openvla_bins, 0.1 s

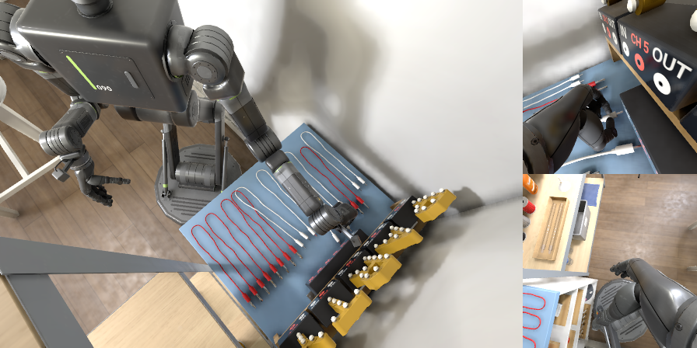R -467 60 838, 66 37 65, -70 62 36, 96, tips 15 -12 123, 21 106 124, 4 106 125, -13 107 122, -28 104 102. L 306 188 939, 19 57 80, -73 63 -28, 1, tips 16 -35 106, 19 -55 108, 6 -45 63, -10 -43 56, -22 -42 51. Base. Camera 940, 3 -35 -94

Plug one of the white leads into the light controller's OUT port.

128 128 128 128 128 128 255 128 128 128 128 128 128 128 128 128 128 128 128 128 128 128 128 129 130 128 128 128 0 128 128 128 128 128 128 128 128 128 128 128 128 128 128 128 128 128 128
